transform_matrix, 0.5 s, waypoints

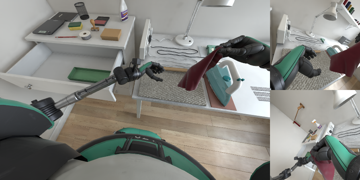R 437 -223 327, -25 96 -10, 97 25 0, 0, tips 17 43 124, 21 53 126, 4 45 124, -13 47 122, -27 49 109. L 451 -66 150, -6 -90 -44, -100 8 -1, 50, tips 15 -14 124, 21 -79 126, 4 -80 125, -13 -80 122, -27 -81 109. Base. Camera 126 12 534, 48 10 -87, 17 -99 -2
right matrix: -0.026 0.968 -0.248 0.437 0.101 0.250 0.963 -0.223 0.994 0.000 -0.105 0.327; gripper: 0.000; thumb: 0.017 0.043 0.124; index: 0.021 0.053 0.126; middle: 0.004 0.045 0.124; ring: -0.013 0.047 0.122; little: -0.027 0.049 0.109
left matrix: -0.046 -0.997 -0.061 0.451 -0.434 0.075 -0.898 -0.066 0.900 -0.014 -0.437 0.150; gripper: 0.050; thumb: 0.015 -0.014 0.124; index: 0.021 -0.079 0.126; middle: 0.004 -0.080 0.125; ring: -0.013 -0.080 0.122; little: -0.027 -0.081 0.109
base: 0.000 0.000 0.000

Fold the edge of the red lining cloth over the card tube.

right matrix: -0.154 0.969 -0.195 0.450 0.287 0.233 0.929 -0.225 0.946 0.087 -0.313 0.317; thumb: 0.016 0.057 0.119; index: 0.020 0.040 0.122; middle: 0.005 0.043 0.123
left matrix: -0.045 -0.997 -0.062 0.450 -0.435 0.076 -0.897 -0.066 0.899 -0.014 -0.438 0.150; thumb: 0.015 -0.015 0.124; index: 0.021 -0.080 0.126
